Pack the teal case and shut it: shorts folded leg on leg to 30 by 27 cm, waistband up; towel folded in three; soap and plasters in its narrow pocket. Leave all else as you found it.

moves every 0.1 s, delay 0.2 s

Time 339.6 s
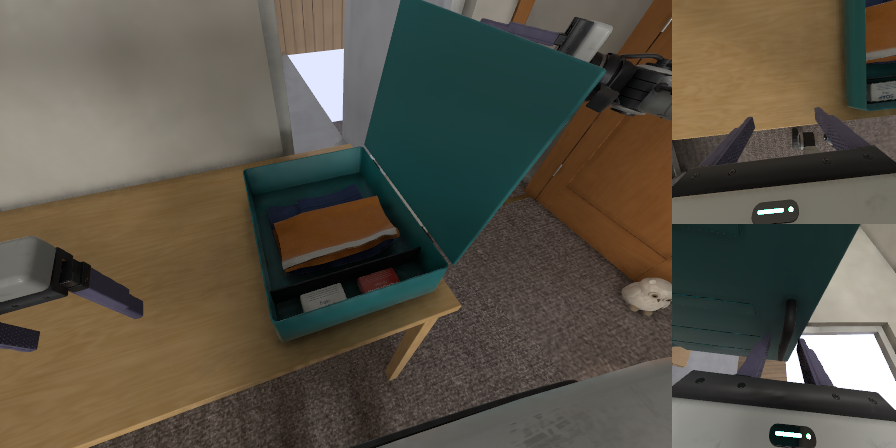C549 R560537389411488544516401506049e622534285 L416591285494599516594500534112e366527222 E486549

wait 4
R500500500500500500460
R500500500500500500460
R500500501500500500460
hold
hold
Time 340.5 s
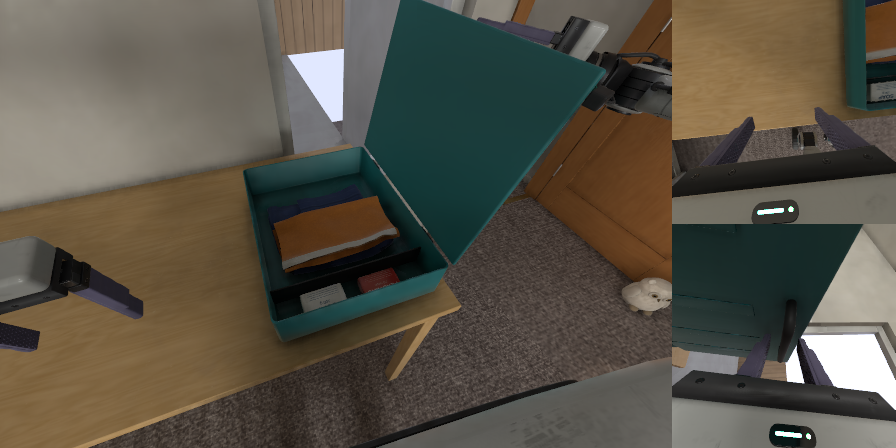C549 R559537390411488545516401506049e622534285 L416591285494599516594500534112e366527222 E486549

hold
hold
R500500499500500500472
hold
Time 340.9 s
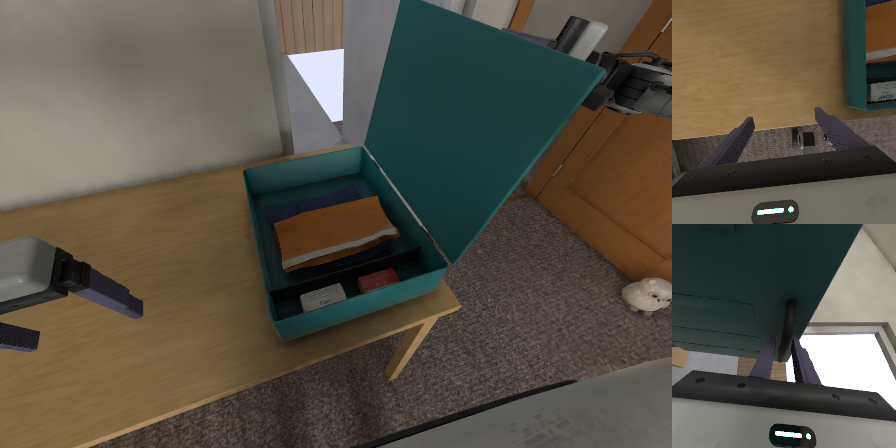C549 R559537390411488544516401506017e622534286 L416591285494599516594500534112e366527222 E486549

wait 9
Re500507500
Re500512499
Re501514498
Re500512499
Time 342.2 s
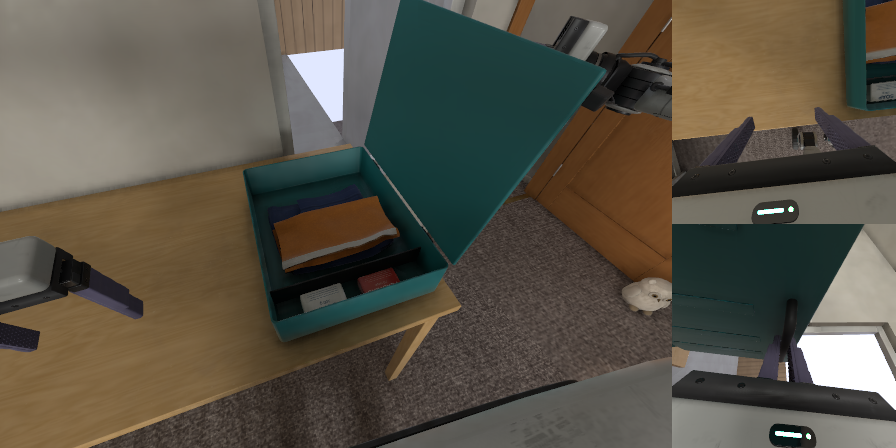C549 R559537390411488545516401506014e622535285 L416591285494599516594500534112e366527222 E486549

Re500512499
Re499512500
hold
Re499510500
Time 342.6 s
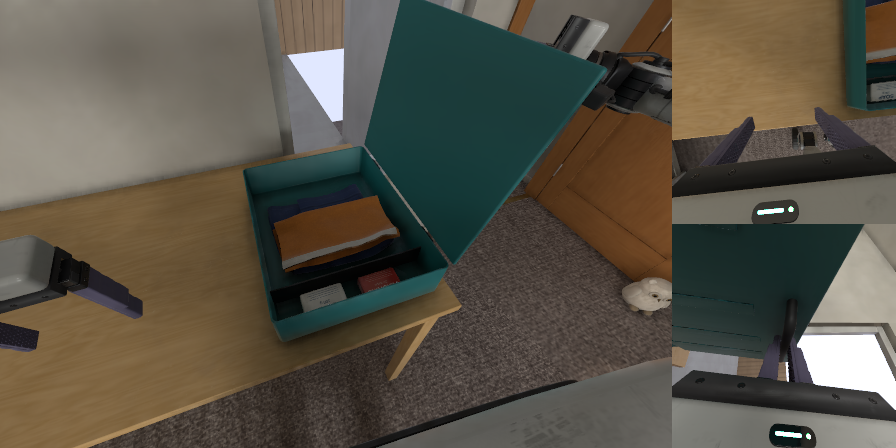C549 R559537390411488545516401506014e622540285 L416591285494599516594500534112e366527222 E486549

Re499512500
Re498513501
Re498511501
Re497513501
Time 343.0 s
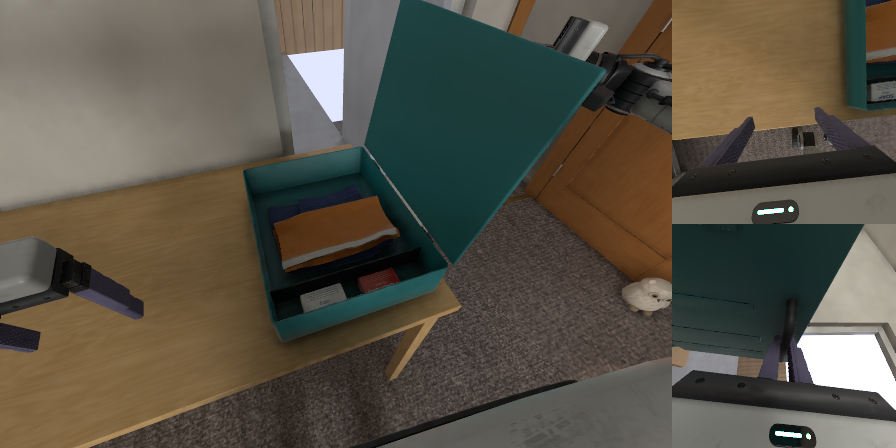C549 R559537390411488545516401506014e622545285 L416591285494599516594500534112e366527222 E486549

R498499499500500500500
R494498497501500498500e499506500
R490497496501500497500
R487497495501500496500
